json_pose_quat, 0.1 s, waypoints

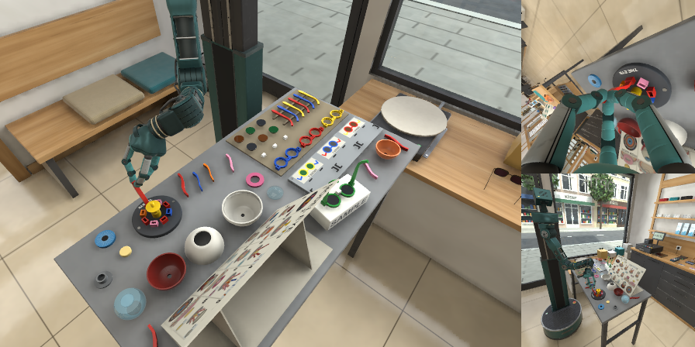R 510 223 106, 58 -1 -81, -39 87 -29, 0, tips 0 -9 153, 4 2 151, -9 5 153. Base. Camera 719 824 759, -51 -41 -75, -63 77 1
{"arm": {"position": [0.510, 0.223, 0.106], "rotation": [0.295, -0.239, 0.922, -0.082], "gripper": 0.000, "thumb": [0.000, -0.009, 0.153], "index": [0.004, 0.002, 0.151], "middle": [-0.009, 0.005, 0.153]}, "base": [0.000, 0.000, 0.000]}

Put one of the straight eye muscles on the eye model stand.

{"arm": {"position": [0.510, 0.223, 0.100], "thumb": [-0.001, 0.000, 0.148], "index": [0.003, 0.002, 0.151], "middle": [0.000, -0.003, 0.147]}}
